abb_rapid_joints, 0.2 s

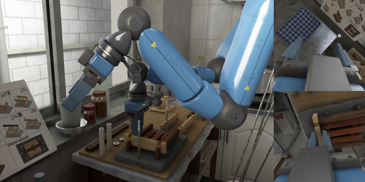R joints -40 26 71 0 -97 43, 472 118 119, 1 0 -100, -5 -100 0, 19. L joints 31 8 131 -1 -99 0, 475 465 335, 55 34 -76, 53 -85 0, 94. Torso joints 800. Base. Camera 97 915 496, 41 -88 -24, -90 -43 1
T_ROB_R: MoveAbsJ [-39.9,26.1,71.4,-0.1,-97.2,42.8], vmax, fine, tool0;
T_ROB_R: g_MoveTo 19.2;
T_ROB_L: MoveAbsJ [31.0,7.8,131.0,-0.7,-98.5,0.1], vmax, fine, tool0;
T_ROB_L: g_MoveTo 94.0;
Set_torso [799.9];
Set_base [0.0,0.0,0.0];

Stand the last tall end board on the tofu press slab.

T_ROB_R: MoveAbsJ [-37.3,23.0,79.8,-0.2,-102.5,40.2], vmax, fine, tool0;
T_ROB_R: g_MoveTo 22.2;
T_ROB_L: MoveAbsJ [30.9,7.8,131.1,-0.9,-98.6,0.2], vmax, fine, tool0;
Set_base [0.1,0.1,0.0];
